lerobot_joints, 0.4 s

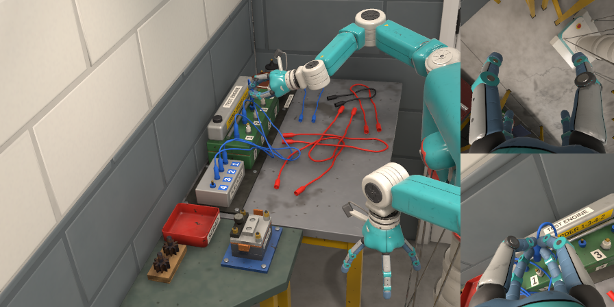R joints 72 79 -72 118 19 -72 -104, 596 -396 1031, 89 -32 -32, -39 -20 -90, 9, tips 0 -9 121, 9 0 122, 0 14 122, -14 0 123. L joints 120 97 -110 132 -71 78 -39, 328 346 984, -1 -1 -100, -1 -100 1, 126, tips 0 73 123, 73 0 123, 0 -73 123, -73 0 123. Torso joints 387. Base. Camera 528 1243 1881, 8 -83 -55, -100 -4 -9
{"right_j1.pos": 72.4, "right_j2.pos": 79.3, "right_j3.pos": -71.7, "right_j4.pos": 118.2, "right_j5.pos": 18.5, "right_j6.pos": -72.2, "right_j7.pos": -104.4, "right_grip.pos": 7, "right_thumb_x.pos": 0.0, "right_thumb_y.pos": -8.6, "right_thumb_z.pos": 121.2, "right_index_x.pos": 8.8, "right_index_y.pos": 0.0, "right_index_z.pos": 121.9, "right_middle_x.pos": 0.0, "right_middle_y.pos": 14.0, "right_middle_z.pos": 122.1, "right_ring_x.pos": -14.2, "right_ring_y.pos": 0.0, "right_ring_z.pos": 122.5, "left_j1.pos": 119.9, "left_j2.pos": 96.9, "left_j3.pos": -110.4, "left_j4.pos": 132.3, "left_j5.pos": -71.1, "left_j6.pos": 78.0, "left_j7.pos": -38.7, "left_grip.pos": 100, "left_thumb_x.pos": 0.0, "left_thumb_y.pos": 72.7, "left_thumb_z.pos": 123.1, "left_index_x.pos": 72.8, "left_index_y.pos": 0.0, "left_index_z.pos": 123.1, "left_middle_x.pos": 0.0, "left_middle_y.pos": -72.8, "left_middle_z.pos": 123.1, "left_ring_x.pos": -72.8, "left_ring_y.pos": 0.0, "left_ring_z.pos": 123.1, "t1.pos": 386.9, "forward.pos": 0.0, "left.pos": 0.0, "turn_left.pos": 0.0}

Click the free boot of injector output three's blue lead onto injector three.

{"right_j1.pos": 65.3, "right_j2.pos": 85.2, "right_j3.pos": -77.3, "right_j4.pos": 113.2, "right_j5.pos": -3.4, "right_j6.pos": -62.1, "right_j7.pos": -109.7, "right_grip.pos": 0, "right_thumb_x.pos": 0.0, "right_thumb_y.pos": 9.2, "right_thumb_z.pos": 109.1, "right_index_x.pos": -18.6, "right_index_y.pos": 0.0, "right_index_z.pos": 100.0, "right_middle_x.pos": 0.0, "right_middle_y.pos": -15.5, "right_middle_z.pos": 101.4, "right_ring_x.pos": 15.3, "right_ring_y.pos": 0.0, "right_ring_z.pos": 102.2, "left_j1.pos": 119.9, "left_j2.pos": 96.8, "left_j3.pos": -110.4, "left_j4.pos": 132.3, "left_j5.pos": -71.1, "left_j6.pos": 78.0, "left_j7.pos": -38.7, "left_grip.pos": 100, "left_thumb_x.pos": 0.0, "left_thumb_y.pos": 72.7, "left_thumb_z.pos": 123.1, "left_index_x.pos": 72.8, "left_index_y.pos": 0.0, "left_index_z.pos": 123.1, "left_middle_x.pos": 0.0, "left_middle_y.pos": -72.8, "left_middle_z.pos": 123.1, "left_ring_x.pos": -72.8, "left_ring_y.pos": 0.0, "left_ring_z.pos": 123.1, "t1.pos": 386.9, "forward.pos": 0.0, "left.pos": 0.0, "turn_left.pos": 0.0}
